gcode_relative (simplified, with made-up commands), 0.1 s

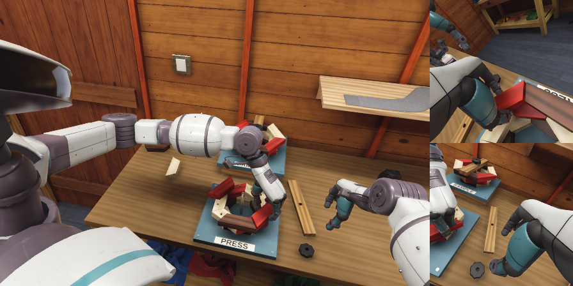R 645 -314 181, -11 23 -97, 91 42 0, 39, tips 22 17 153, 21 99 154, 8 54 93. L 594 -135 103, -1 1 -100, 10 100 1, 18, tips 22 -31 153, 23 -84 154, 8 -55 79. Base. Camera 3 -376 839, 63 49 -60, 62 -78 1

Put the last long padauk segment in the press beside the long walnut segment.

T1 G91 G1 X0.0 Y0.0 Z0.0 A0.0 B0.0 C0.0 S39.2
T2 G91 G1 X0.0 Y0.1 Z-1.8 A0.0 B0.0 C0.0 S3.0
